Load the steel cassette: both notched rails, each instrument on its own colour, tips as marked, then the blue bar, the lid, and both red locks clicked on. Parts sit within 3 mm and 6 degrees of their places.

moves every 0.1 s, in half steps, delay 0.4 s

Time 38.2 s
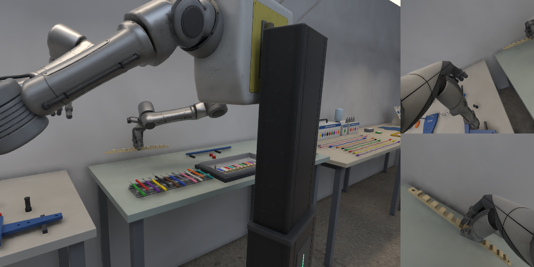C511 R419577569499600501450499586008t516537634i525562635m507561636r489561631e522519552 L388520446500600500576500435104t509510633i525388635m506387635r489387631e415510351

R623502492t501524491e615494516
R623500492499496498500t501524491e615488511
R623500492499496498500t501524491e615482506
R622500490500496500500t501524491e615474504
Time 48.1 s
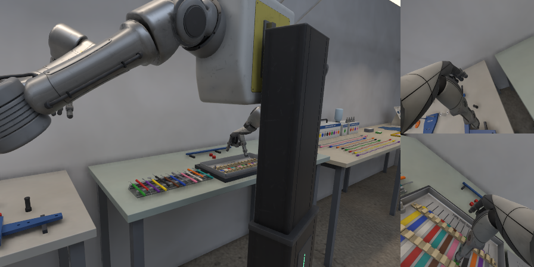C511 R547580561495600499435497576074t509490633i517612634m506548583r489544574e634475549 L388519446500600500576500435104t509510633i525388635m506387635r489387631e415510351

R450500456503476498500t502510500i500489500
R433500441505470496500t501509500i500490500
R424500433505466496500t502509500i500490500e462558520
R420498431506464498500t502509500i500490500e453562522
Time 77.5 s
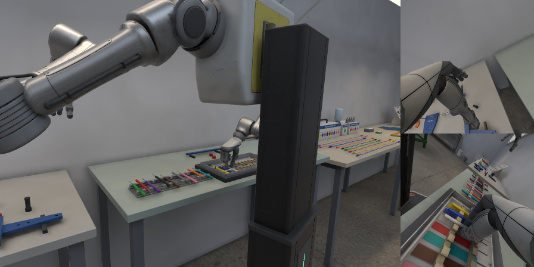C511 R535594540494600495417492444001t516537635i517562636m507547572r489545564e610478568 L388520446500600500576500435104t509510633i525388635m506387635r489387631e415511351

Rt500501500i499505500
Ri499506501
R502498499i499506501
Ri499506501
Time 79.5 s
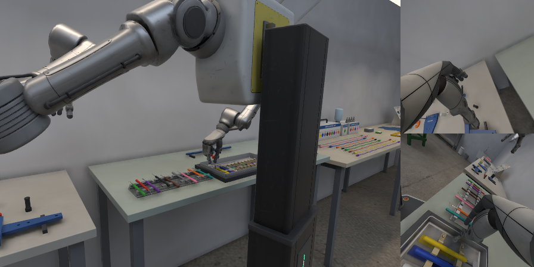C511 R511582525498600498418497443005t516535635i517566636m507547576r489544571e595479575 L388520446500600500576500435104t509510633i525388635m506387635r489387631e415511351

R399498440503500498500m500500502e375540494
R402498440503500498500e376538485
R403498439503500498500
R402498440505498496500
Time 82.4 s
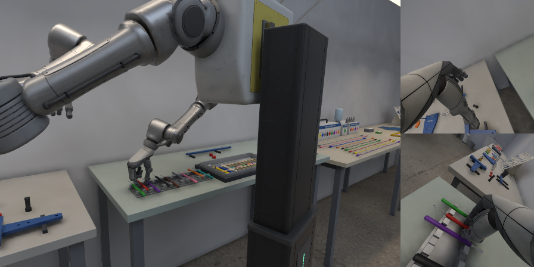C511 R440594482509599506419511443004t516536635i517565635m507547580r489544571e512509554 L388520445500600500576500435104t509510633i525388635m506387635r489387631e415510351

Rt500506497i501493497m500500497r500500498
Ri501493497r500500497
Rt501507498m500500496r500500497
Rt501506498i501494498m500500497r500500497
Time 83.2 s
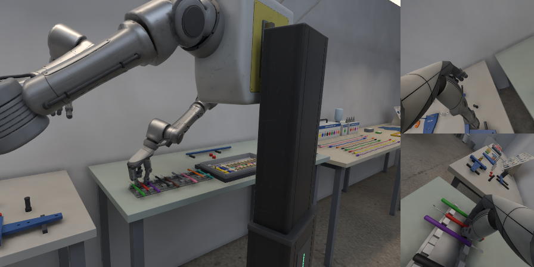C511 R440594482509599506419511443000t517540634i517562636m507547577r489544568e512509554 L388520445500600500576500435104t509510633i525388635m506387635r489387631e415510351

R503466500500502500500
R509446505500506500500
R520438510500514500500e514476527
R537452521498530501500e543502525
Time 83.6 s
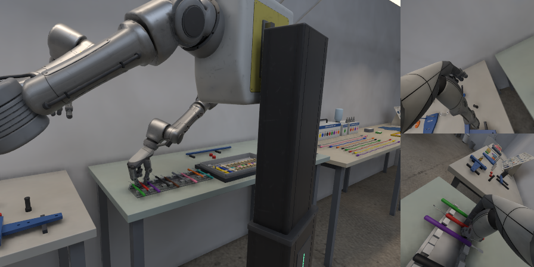C511 R440594482509599506419511443000t517540634i517562636m507547573r489545565e512509554 L388520445500600500576500435104t509510633i525388635m506387635r489387631e415510351

R552478530500544500500
R561494536499552498500
R565500538500556500500
R565502538500556500500
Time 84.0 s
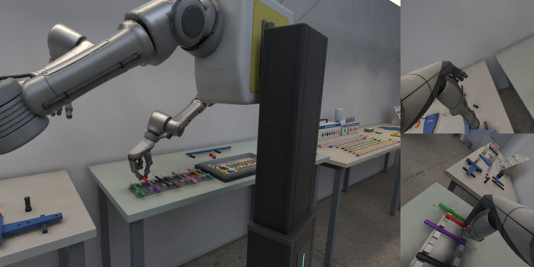C511 R442585483509599506416511447000t517540634i517562636m507547573r489545564e513505558 L387520445500600500576500435104t509510633i525388635m506387635r489387631e415510351

R567502536500556500500e582544494
R567502536500556500500e575538492
R567502539502558499500
R567502539502558499500
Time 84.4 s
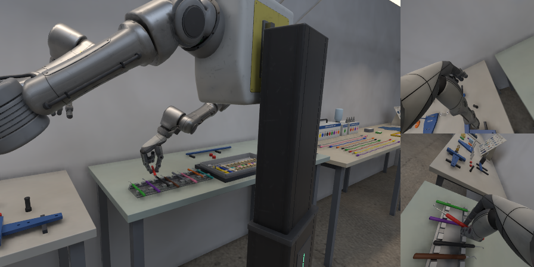C511 R453581490510599502403510478000t517540634i517562636m507547573r489545564e529513561 L388520446500600500576500435104t509510633i525388635m506387635r489387631e415510351

R567500536500556500500
R567500536500556500500e566526481
R567502536502556499500e562524479
R567502536502556499500e560524476
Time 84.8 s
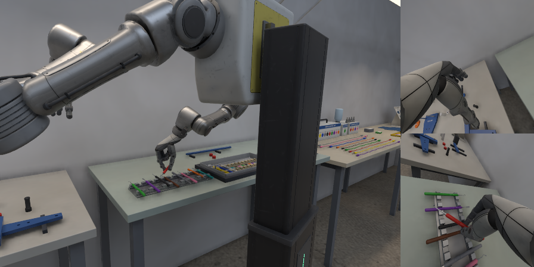C511 R465582498510599497402510518000t517540634i517562636m507547573r489545564e546521560 L388520445500600500576500435104t509510633i525388635m506387635r489387631e415511351

R567502536502556499500e560522473
R567502536502556499500e559520471
R567502536500556500500e558518470
R567502536500558500500e556518471
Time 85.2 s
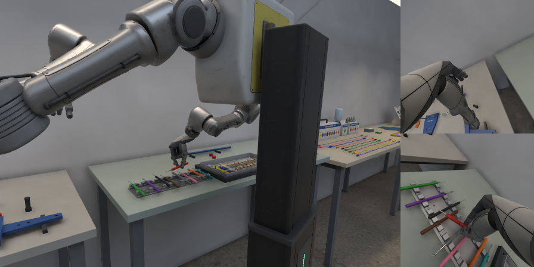C511 R478581505508599493417510554000t517540634i517562636m507547573r489545564e561527556 L388519445500600500576500435104t509510633i525388635m506387635r489387631e415510351

R567502536502558499500e553516471
R567502536502556499500e551512468
R567502536502556499500e551510468
R567502536502556499500e551510468
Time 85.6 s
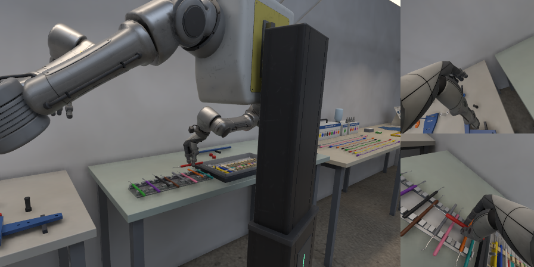C511 R491581513504599490444511582000t517540634i517562636m507547573r489545564e574531551 L388520446500600500576500435104t509510633i525388635m506387635r489387631e415510351

R566502535502556499500e548508467
R559500530502550499500e540506471
R547500524502542499500e537516456
R537500521501538502500e549562362
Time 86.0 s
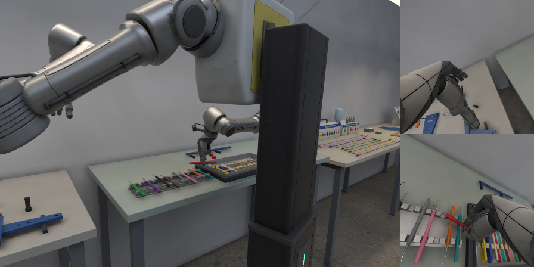C511 R504582521499599489481511597000t517540634i517562636m507547573r489545564e586533545 L388520446500600500576500435104t509510633i525388635m506387635r489387631e415510351

R549502527501544502500e547588279
R570502531502552499500e523576268
R574502533503556498500e488548311
R568504535503558498500e464534348
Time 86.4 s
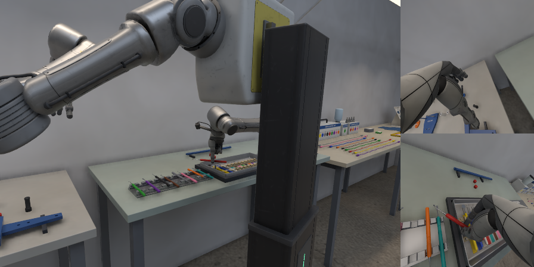C511 R515581528495599490515511598000t517540634i517562636m507547573r489545564e595534538 L388520446500600500576500435104t509510633i525388635m506387635r489387631e415510351

R567504536503558498500e448526376
R564508533503554498500e441520399
R553524525503544498500e457510432
R538540516503532498500
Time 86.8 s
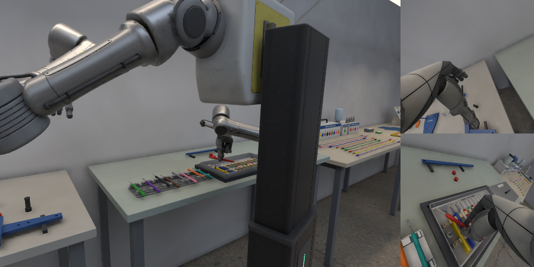C511 R526581534491599491547512587000t517540634i517562636m507547573r489545564e601549497 L388519445500600500576500435104t509510633i525388635m506387635r489387631e415511351

R523544510502516499500
R511536504502506499500
R504522502
R502510499
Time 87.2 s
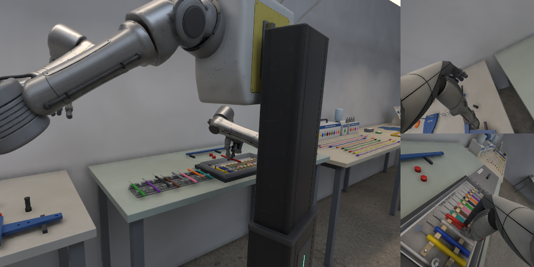C511 R538583541489599495576512564000t517540634i517562636m507547573r489545564e592553476 L387520446500600500576500435104t509510633i525388635m506387635r489387631e415511351

hold
hold
R503500500
hold
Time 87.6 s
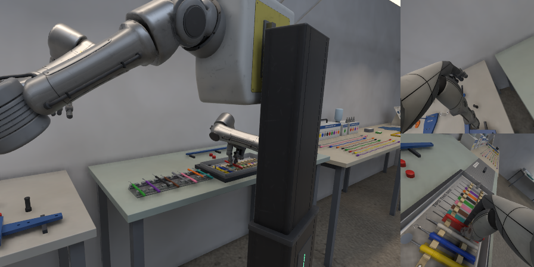C511 R541591543490599497581510558000t517540634i517562636m507547573r489545564e591552474 L388520446500600500576500435104t509510633i525388635m506387635r489387631e415510351

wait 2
R501504502
R500508503
R500512503
R501512502500502500500t501504499i501495499m500500499r500500499
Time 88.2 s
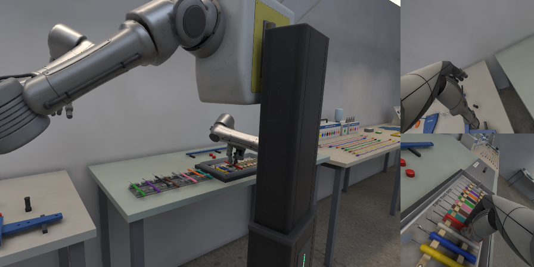C511 R540591543490599497581510558000t517540634i517562636m507547573r489545564e591552473 L388520446500600500576500435104t509510633i525388635m506387635r489387631e415510351

Rt500501500i500498500r500500499
R503502500t500499500i500501500m500500501r500500501
Rm500500501r500500501
Rt500499500
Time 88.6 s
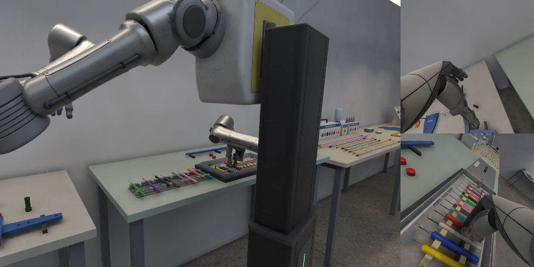C511 R540593543490599497581510558000t517540634i517562636m507547573r489545564e591552474 L388520445500600500576500435104t509510633i525388635m506387635r489387631e415510351

Rt500498500i500501500
Rt500497500i500502500
Rt499496500
hold
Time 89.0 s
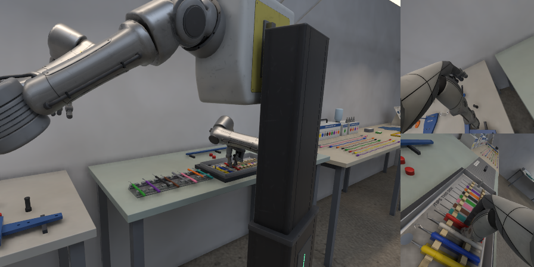C511 R540594543490599497581510558000t517539634i517564636m507547573r489545565e590552473 L388520445500600500576500435104t509510633i525388635m506387635r489387631e415510351

Rt499496501
Rt499496501
Rt499495501
hold
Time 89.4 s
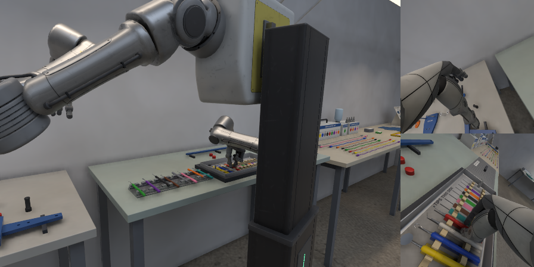C511 R540594543490599497581510558002t517539633i517565636m507547573r489545565e590552473 L388520446500600500576500435104t509510633i525388635m506387635r489387631e415510351

hold
Rt499494501
hold
hold
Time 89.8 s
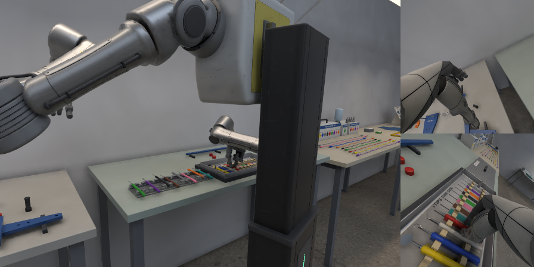C511 R540594543490599497581510557002t517538634i517566636m507547573r489545565e590552473 L388520446500600500576500435104t509510633i525388635m506387635r489387631e415510351

R502484499
R502464499500498503500t499494502
R498446497500490500500e505500516
R493440495502480499500t500502500m500500502r500499503e514500524
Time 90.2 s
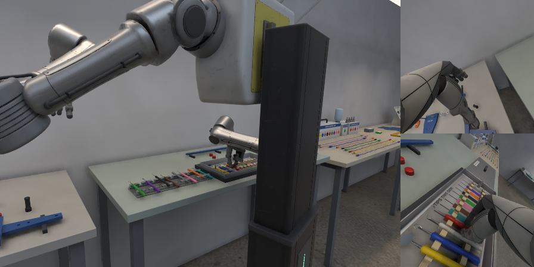C511 R540594543490599497581510557003t517538633i517566636m507547573r489545565e591552474 L388520446500600500576500435104t509510633i525388635m506387635r489387631e415510351

R488458491502466499500r500499505e530494525
R483482488500452497500t501503499m500501504r500499505e542488521
R479496486500444497500m500500502e540486502
R479500483502442499500m499500502r500500502e540484496
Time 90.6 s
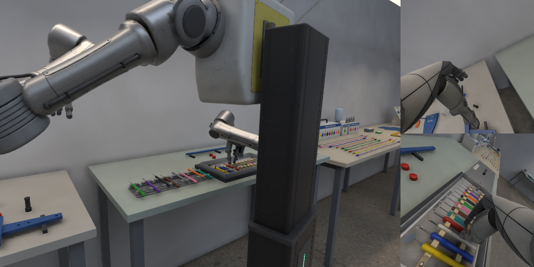C511 R540586543490599497578510561009t515532635i517566636m507547573r489545565e591553474 L387520445500600500576500435104t509510633i525388635m506387635r489387631e415510351

R479500483502442499500m499500502
R478500485503442500500
R478500485503444500500m500500502
R479500483503444500500e555472541
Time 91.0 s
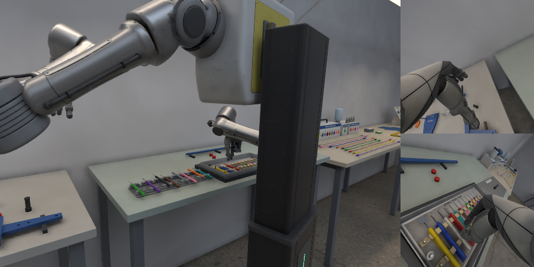C511 R536582540494600495554508584005t516535634i517566636m507548577r489544570e598551478 L388520446500600500576500435104t509510633i525388635m506387635r489387631e415510351

R480500485503444500500m500499501e556468548
R480500485501442502500e554466552
R479500483501442502500e549464553
R479500483502442503500e545462557
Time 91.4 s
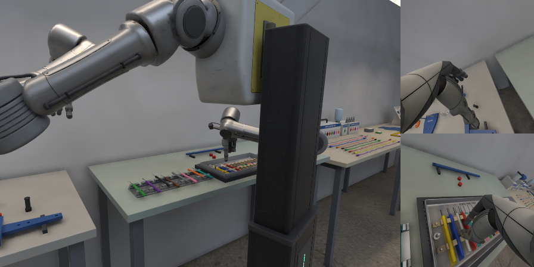C511 R531582537497600495516505599005t516536634i517566636m506548579r489544571e608547482 L388520445500600500576500435104t509510633i525388635m506387635r489387631e415511351

R478500485502444503500e540462560
R478500485502444503500
R478498485502442503500
R480498485502442503500
